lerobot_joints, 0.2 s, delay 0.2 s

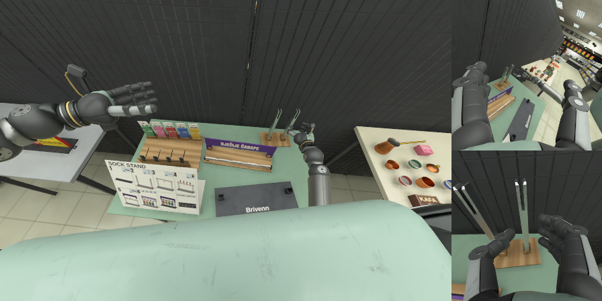R joints -7 7 25 93 -17 -16 97, 611 -456 218, 94 -16 -31, -16 -99 3, 40, tips 0 -29 145, 23 28 147, 0 28 147, -23 28 147. L joints -27 132 -18 129 58 28 -156, 455 158 597, 29 -95 -7, -88 -30 38, 126, tips 0 76 145, 23 -74 147, 0 -74 147, -23 -74 147. Torso joints 906. Base. Head -6 59. Camera 121 -6 867, 51 -5 -86, -10 -99 0
{"right_j1.pos": -6.5, "right_j2.pos": 6.7, "right_j3.pos": 24.7, "right_j4.pos": 93.1, "right_j5.pos": -16.8, "right_j6.pos": -15.7, "right_j7.pos": 97.1, "right_grip.pos": 31, "right_thumb_x.pos": 0.0, "right_thumb_y.pos": -29.5, "right_thumb_z.pos": 144.7, "right_index_x.pos": 23.0, "right_index_y.pos": 27.8, "right_index_z.pos": 146.5, "right_middle_x.pos": 0.0, "right_middle_y.pos": 27.8, "right_middle_z.pos": 146.5, "right_ring_x.pos": -23.0, "right_ring_y.pos": 27.8, "right_ring_z.pos": 146.5, "left_j1.pos": -26.9, "left_j2.pos": 132.5, "left_j3.pos": -18.2, "left_j4.pos": 129.3, "left_j5.pos": 58.4, "left_j6.pos": 28.1, "left_j7.pos": -156.0, "left_grip.pos": 100, "left_thumb_x.pos": 0.0, "left_thumb_y.pos": 75.7, "left_thumb_z.pos": 144.9, "left_index_x.pos": 23.0, "left_index_y.pos": -74.1, "left_index_z.pos": 146.5, "left_middle_x.pos": 0.0, "left_middle_y.pos": -74.1, "left_middle_z.pos": 146.5, "left_ring_x.pos": -23.0, "left_ring_y.pos": -74.1, "left_ring_z.pos": 146.5, "t1.pos": 905.8, "forward.pos": 0.0, "left.pos": 0.0, "turn_left.pos": 0.0, "pan.pos": -6.0, "tilt.pos": 59.0}

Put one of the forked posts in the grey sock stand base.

{"right_j1.pos": -1.2, "right_j2.pos": 7.4, "right_j3.pos": 23.5, "right_j4.pos": 85.6, "right_j5.pos": -15.7, "right_j6.pos": -13.0, "right_j7.pos": 95.5, "right_grip.pos": 32, "right_thumb_x.pos": 0.0, "right_thumb_y.pos": -30.0, "right_thumb_z.pos": 144.8, "right_index_x.pos": 23.0, "right_index_y.pos": 27.4, "right_index_z.pos": 146.5, "right_middle_x.pos": 0.0, "right_middle_y.pos": 27.4, "right_middle_z.pos": 146.5, "right_ring_x.pos": -23.0, "right_ring_y.pos": 27.4, "right_ring_z.pos": 146.5, "left_j1.pos": -26.9, "left_j2.pos": 132.4, "left_j3.pos": -18.1, "left_j4.pos": 129.2, "left_j5.pos": 58.4, "left_j6.pos": 28.1, "left_j7.pos": -156.0, "left_grip.pos": 100, "left_thumb_x.pos": 0.0, "left_thumb_y.pos": 75.7, "left_thumb_z.pos": 144.9, "left_index_x.pos": 23.0, "left_index_y.pos": -74.1, "left_index_z.pos": 146.5, "left_middle_x.pos": 0.0, "left_middle_y.pos": -74.1, "left_middle_z.pos": 146.5, "left_ring_x.pos": -23.0, "left_ring_y.pos": -74.1, "left_ring_z.pos": 146.5, "t1.pos": 905.8, "forward.pos": 0.0, "left.pos": 0.0, "turn_left.pos": 0.0, "pan.pos": -6.0, "tilt.pos": 59.0}
